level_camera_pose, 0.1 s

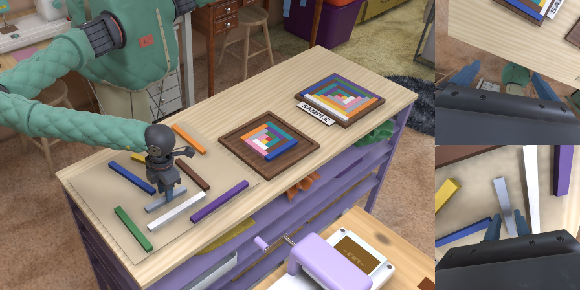R -153 940 824, 0 100 0, 62 0 -78, 29. L 293 692 1531, 0 100 0, -64 0 -77, 110. Camera 983, 0 67 74, 100 0 0
R462735456500600500562500422029 L573673633500600500436500423110

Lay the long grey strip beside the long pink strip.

R462738456500600500562500422029
